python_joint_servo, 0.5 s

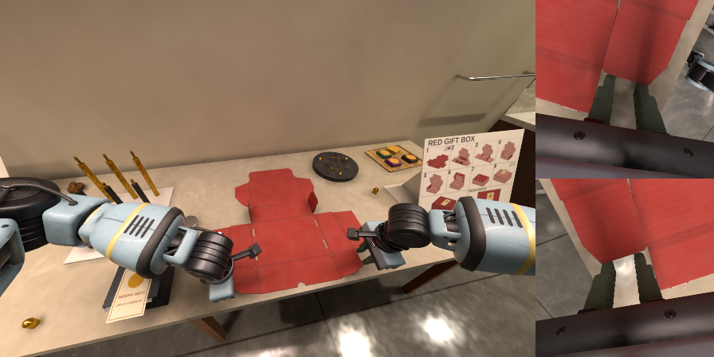R joints 109 62 -114 121 68 -63 -31, 417 -288 36, 14 4 -99, 98 11 14, 24. L joints 105 31 -112 127 61 -76 24, 351 108 33, 14 1 -99, -97 -20 -13, 23. Torso joints 447. Base. Head 0 42. Camera 173 0 567, 74 0 -67, 0 -100 0
right.servo_j([1.903, 1.079, -1.985, 2.109, 1.184, -1.099, -0.544])
right.gripper.move(0.024)
left.servo_j([1.828, 0.538, -1.950, 2.213, 1.072, -1.324, 0.418])
left.gripper.move(0.023)
torso.move(0.447)
base.move(0.000, 0.000, 0.000)
head.move(0.000, 0.733)

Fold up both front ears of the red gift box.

right.servo_j([1.937, 0.930, -1.935, 2.069, 1.485, -1.105, -0.604])
left.servo_j([1.825, 0.446, -1.818, 2.065, 1.291, -1.191, 0.254])
left.gripper.move(0.024)
